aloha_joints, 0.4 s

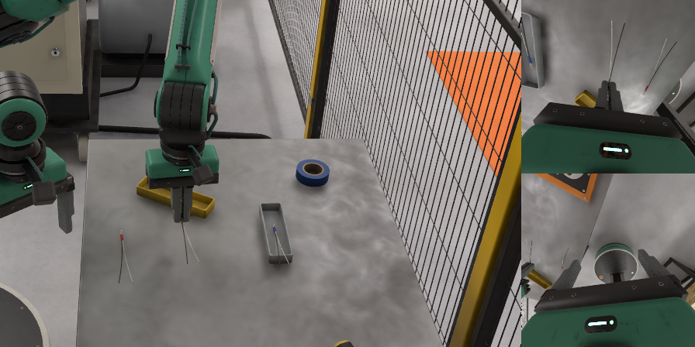R joints 105 17 -88 86 -76 97 -109, 590 -7 185, 0 0 -100, 0 -100 0, 110. L joints -46 137 33 111 113 -60 17, 545 296 54, 1 1 -100, -48 -87 -1, 3. Torso joints 537. Camera 1409 -417 969, -56 58 -59, 67 73 8
[-0.807, 2.398, 0.582, 1.933, 1.975, -1.040, 0.300, 0.03, 1.826, 0.295, -1.535, 1.510, -1.334, 1.694, -1.907, 1.00, 0.537]

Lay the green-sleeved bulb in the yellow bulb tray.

[-0.785, 2.395, 0.592, 1.930, 1.996, -1.067, 0.290, 0.00, 1.826, 0.295, -1.535, 1.509, -1.334, 1.694, -1.908, 1.00, 0.537]
